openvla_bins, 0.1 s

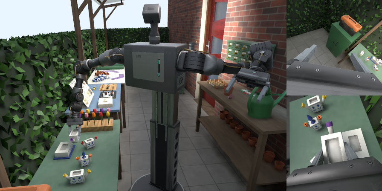R -507 292 1386, 7 96 -26, -100 5 -7, 58. L 406 -6 763, -61 71 -33, -71 -32 62, 110. Base. Camera 890, -2 -94 -35

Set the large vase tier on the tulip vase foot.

126 129 129 128 128 128 111 128 128 128 128 128 128 255 128 128 128
